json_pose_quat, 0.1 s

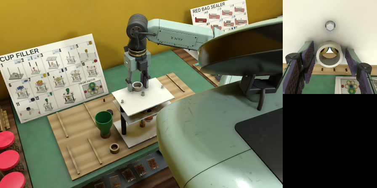R 619 54 220, 0 0 -100, -14 99 0, 52. Base. Camera -91 338 864, 68 -29 -67, -38 -93 2
{"arm": {"position": [0.619, 0.054, 0.220], "rotation": [0.001, -0.071, 0.997, -0.001], "gripper": 0.052}, "base": [0.000, 0.000, 0.000]}

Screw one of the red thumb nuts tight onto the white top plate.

{"arm": {"position": [0.620, 0.054, 0.237]}}
